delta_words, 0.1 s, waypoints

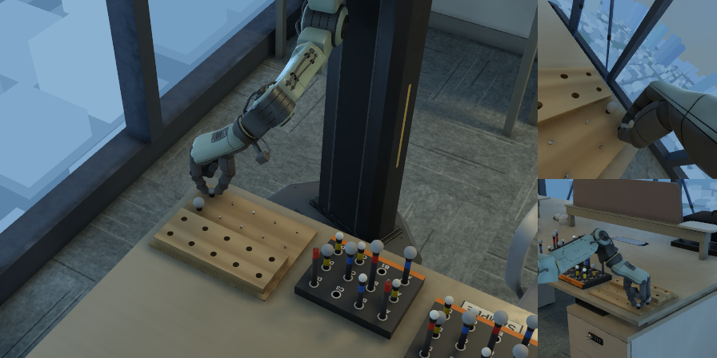R -126 1169 1223, -7 100 0, -99 -7 8, 3, tips 20 39 149, 22 69 151, 8 53 89, -13 49 79. Camera 1204, 0 68 73, 100 0 0

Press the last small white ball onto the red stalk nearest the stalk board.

R right 4 up 11 near 6 ccw 1 close 3t501510497i501490496m500500497r500500496
